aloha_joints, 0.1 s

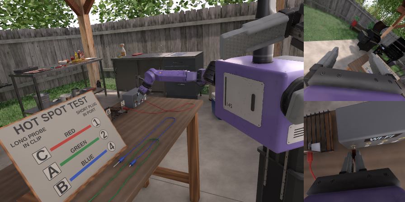R joints 124 119 65 84 47 71 -8, 332 -790 62, 41 -37 -83, -67 -74 1, 12. L joints 155 105 78 124 64 78 16, 448 429 472, 97 -12 -21, -3 -93 37, 94. Torso joints 764. Base. Camera 596 587 515, -24 -92 -32, -96 28 -9
[2.709, 1.838, 1.354, 2.162, 1.113, 1.357, 0.287, 1.00, 2.162, 2.080, 1.135, 1.468, 0.826, 1.248, -0.147, 0.13, 0.764, 0.000, 0.000, 0.000]

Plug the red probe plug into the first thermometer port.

[2.710, 1.839, 1.355, 2.162, 1.114, 1.358, 0.286, 1.00, 2.152, 2.120, 1.153, 1.517, 0.809, 1.246, -0.137, 0.00, 0.764, 0.000, 0.000, 0.000]
